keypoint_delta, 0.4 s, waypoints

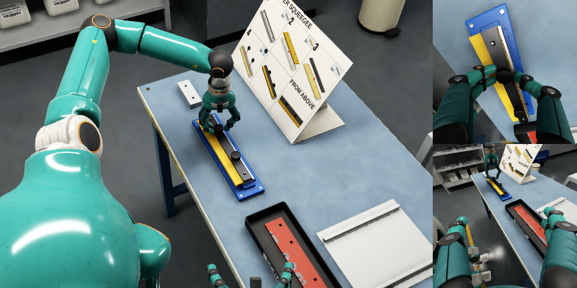R 70 877 401, 5 45 89, 100 -2 -4, 126, tips 0 -75 146, 12 74 147, -12 74 147. L 13 1049 925, 0 100 -2, 100 0 5, 29, tips 0 23 146, 12 -23 147, -12 -22 147. Base. Camera 1120, 0 77 63, 100 -1 0

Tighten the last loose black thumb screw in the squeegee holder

R500500500 L499501501479500532525499466t500500500i500500500m500500500
